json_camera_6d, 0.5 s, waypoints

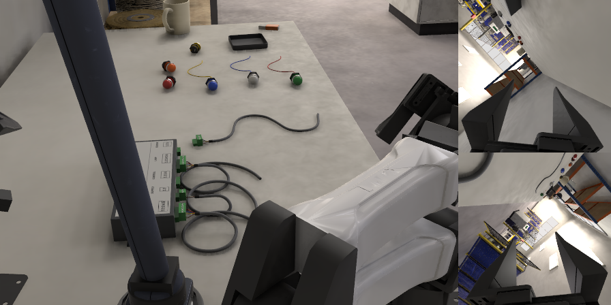R 247 -11 795, -3 -28 96, -83 -53 -18, 75. L -354 -16 855, 17 -22 96, -75 60 27, 75. Camera 1346, -3 -88 -48
{"right": {"position": [0.247, -0.011, 0.795], "rotation": [-0.559, 0.800, 0.218, -0.829, -0.529, -0.181], "gripper": 0.075}, "left": {"position": [-0.354, -0.016, 0.855], "rotation": [0.637, 0.768, 0.066, -0.752, 0.600, 0.273], "gripper": 0.075}}

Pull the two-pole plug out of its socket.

{"right": {"position": [0.234, -0.009, 0.800], "rotation": [-0.545, 0.826, 0.142, -0.832, -0.512, -0.215], "gripper": 0.075}, "left": {"position": [-0.354, -0.016, 0.855], "rotation": [0.637, 0.768, 0.066, -0.752, 0.600, 0.273], "gripper": 0.075}}
